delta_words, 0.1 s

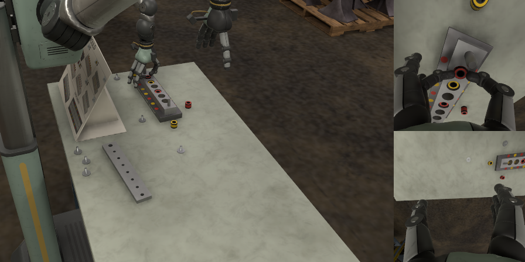R 89 591 1173, 0 100 0, -41 0 91, 126, tips 0 -75 145, 23 74 147, 0 74 147, -23 74 147. L -164 952 1634, 1 100 0, 72 -1 69, 19, tips 0 21 129, 23 -78 145, 0 -15 130, -23 -77 145. Base. Camera 1008, 3 60 80, 100 -6 0

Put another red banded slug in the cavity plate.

R right 0 L right 0 open 2t500501500i500500500m500499500r500499500 B500500500
